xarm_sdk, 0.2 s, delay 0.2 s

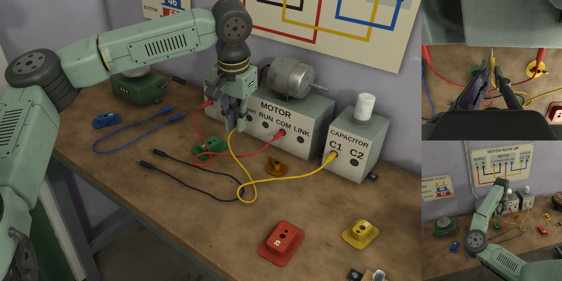R 756 199 65, 10 3 -99, 30 -95 0, 11. Base. Camera 332 -355 549, 42 67 -61, 83 -55 -3
arm.set_servo_cartesian([755.6, 199.4, 64.6, -180.0, -5.8, 17.3])
arm.set_gripper_position(76)
base.move(0.0, 0.0, 0.0)

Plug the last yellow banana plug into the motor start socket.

arm.set_servo_cartesian([772.0, 205.2, 65.6, -179.9, -6.3, 16.3])
arm.set_gripper_position(0)
